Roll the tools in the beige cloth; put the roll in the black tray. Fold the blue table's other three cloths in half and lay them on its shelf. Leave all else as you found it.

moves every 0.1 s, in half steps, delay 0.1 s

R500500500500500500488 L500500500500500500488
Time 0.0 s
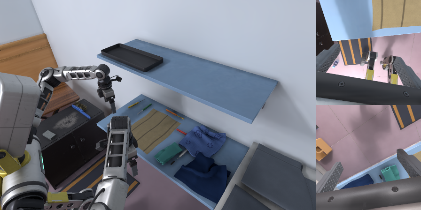C539 R464667366500600500449500586110e463623295 L428666457500600500551500414110e357622466

R497504500500502500500 L493506501
R494512502500506500486 L484514503500502500477
R488526505500512500500 L471526507
R481538506500516500488 L457540509500504500469
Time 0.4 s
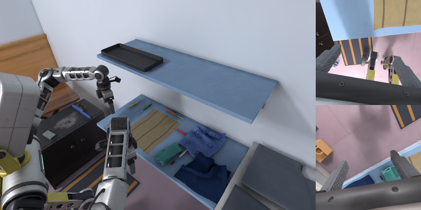C539 R463669367500600500452500587085e463623295 L425668457500600500551500414091e355623466

R474548507500522500500 L443550511500504500500
R471556510500526500487 L433558511500504500489
R471560510500526500500 L428562513500506500500
R470560511500526500488e505506514 L428562513499506501488
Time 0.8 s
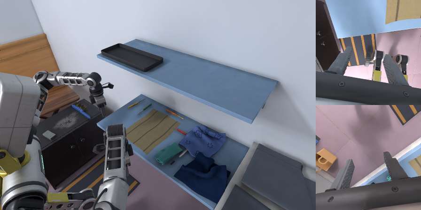C539 R457680368500600500468500595060e464626296 L412680460500600500548500412064e343630471

R471554510500526500500 L434558513499504501500
R474548507500522500487 L441552512500504500488
R481538506501516501500 L454540508500504500500
R487526503501512501500 L467528505
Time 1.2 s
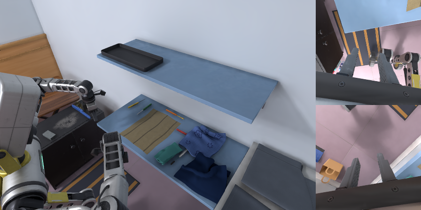C539 R451692370500600500485500599035e466628300 L398692462501600500545500410040e328640473

R493516501500508500500 L481516503
hold
hold
hold
B501500497
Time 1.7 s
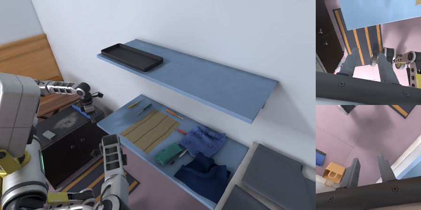C539 R450695370500600500490500599035e466629301 L395695463500600500544500410040e323643473

B503500490
B506500480
L501500499500502500500 B509500470
B512500460
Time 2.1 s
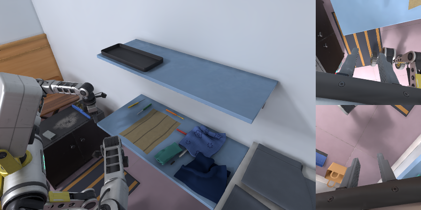C539 R453695367500600500494500600035e466629298 L401695462500600500540500408040e328643475

B514499451
B516499444
L501500499 B519499438
B521499432
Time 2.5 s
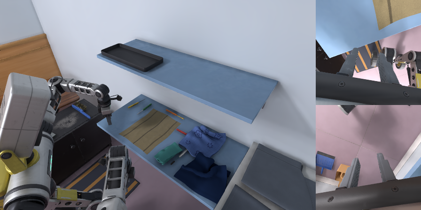C539 R461695355500600500510500600035e463629286 L425695456500600500524500403040e353643480

B521498427
R500500497 B522498424
L500498500 B523498422
R500500500 B523499422
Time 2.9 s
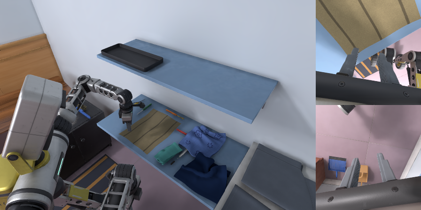C539 R469695335500600500532500595035e455629268 L457695442500600500502500400040e391643482

B522499423
L500500500 B522498425
B521498429
B520499433
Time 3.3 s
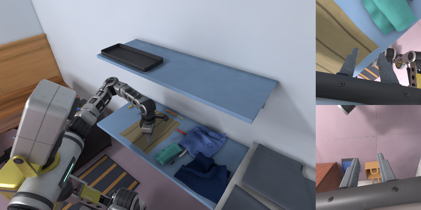C539 R472695314500600500554500584035e443629251 L486695420500600500478500402040e432643474

B518499439
B516499446
B513499454
L499500501 B511500463
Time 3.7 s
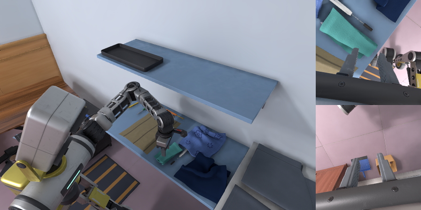C539 R471695297500600500568500573035e430629240 L504695399500600500461500408040e462643461

B508500472
R501500501 B505500482
L499498501 B502500492
R500500503 B501500502
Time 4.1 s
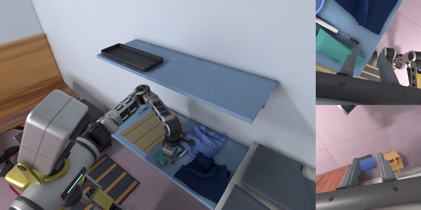C539 R469695290500600500574500568035e424629236 L510695389500600500454500411040e475643453

L500500503 B502500510
B504500518
B506500526
B508500533
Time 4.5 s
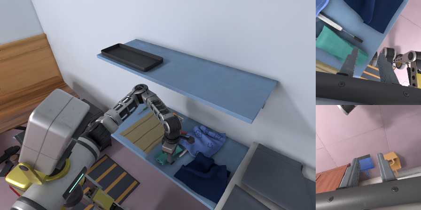C539 R473695293500600500571500571035e428629236 L510695394500600500458500409040e473643455

R501500501 B509501540
L499500501 B510501547
B512500554
B513500560
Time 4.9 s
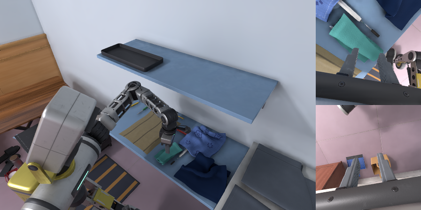C539 R484695303500600500561500579035e445629240 L506695408500600500470500405040e463644463

B514501565
L501502501500498500500 B515501569
R501500501 B516501573
L500500500 B517501576
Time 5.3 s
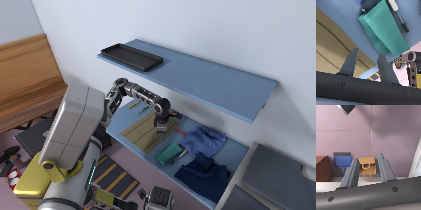C539 R498695320500600500543500590035e472629250 L499695427500600500491500400040e445644472

R500500500500498500500 B518502579
R500500500 B518502580
B517501581
B517501581
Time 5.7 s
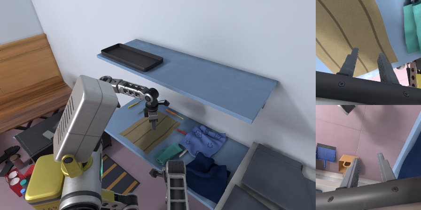C539 R510695344500600500519500598035e502629270 L484695448500600500516500401040e422644479

B517501580
B517501578
B517501575
B516501572
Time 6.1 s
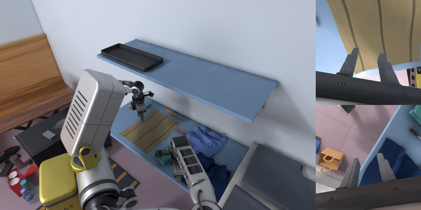C539 R515695370500600500494500600035e526629297 L465695465500600500539500408040e397644479

B515501568
B514501564
B513501558
B511501552
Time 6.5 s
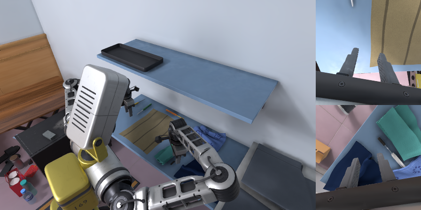C539 R515695393500600500474500597035e541629324 L446695475500600500558500418040e376644475

B510500546
B508500539
R501500499 L501500499 B507500531
B505500524
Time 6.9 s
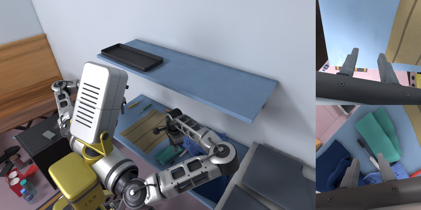C539 R512695407500600500461500592035e547629344 L433695479500600500568500427040e362644469

B504500516
R500500497500502500500 L503500500 B502500508
Le503492500
hold
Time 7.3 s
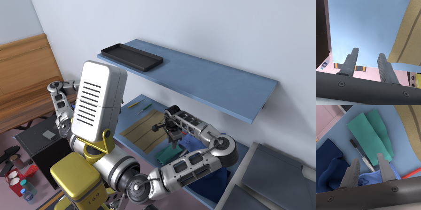C539 R511695411500600500458500591035e549629351 L429695480500600500571500430040e358644467

L500498500500502500500
hold
hold
hold
R501500504500504500500 L502500506
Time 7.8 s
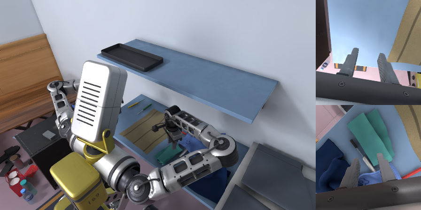C539 R511695411500600500458500591035e549629351 L429695480500600500570500429040e358643467

R505500509500508500500 L505502512
R509502516500514500500 L509502522500502500500
R513502523500520500500 L511502530
R515500529500524500500 L513502539
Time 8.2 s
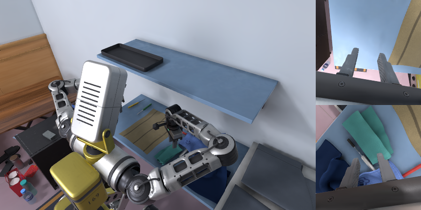C539 R513695414500600500466500594035e549629352 L431695484500600500570500428040e360642467

R518500532500528500500 L516504545500502500500
R520502535500532500500 L520504549
R522504540500534500500 L521504551501502499500
R521504542501534499500 L521506551
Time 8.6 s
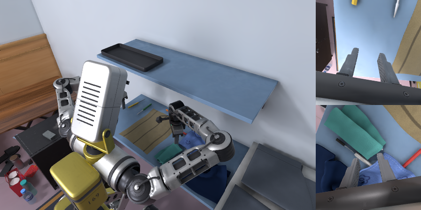C539 R517695421500600499488501599035e547629356 L434696494500600499569499428040e365641470

R520502541501534499500 L521506551501502501500e537488512
R522502540500532500500 L520506547501504501500
R520504538500532500500 L519506542
R519506539501530499500e487500528 L520510541
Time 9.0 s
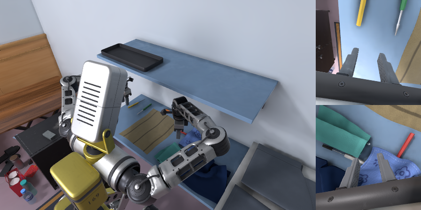C539 R522696430500600499514501599035e545630362 L439697505500600500567500426040e373639473

R519510542501530499500e484502530 L521514542500502500500
R518516545500532500500e484510536 L523518544
R518520548500534500500 L526520544501502499497
R520524549501534499500 L524522543501502499500
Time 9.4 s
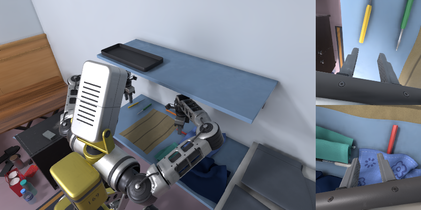C539 R526699440500600499538501593035e542631370 L444701515500600499567500425040e382639476

R520526547501532499500 L523524541
R517524544500528500500 L522522537
R513520536500524500500 L518520529501502499500
R510514526501518499500 L511516522
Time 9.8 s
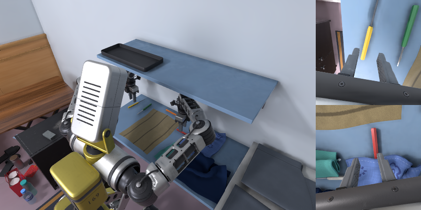C539 R530704450500600499558501581035e537636379 L449706523500600500566500425037e392642478

R507510517501512499500 L508508515
L504502507
hold
R500500500 L500500500
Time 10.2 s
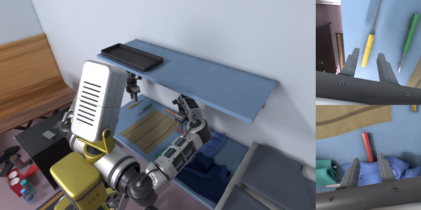C539 R531706453500600500564500577035e535639382 L450707526501600500565500424037e396644478

hold
R500502500500500500497 L500502500500500500497
R500510500 L500508500
R501520499 L500518500
R501532499 L499526499
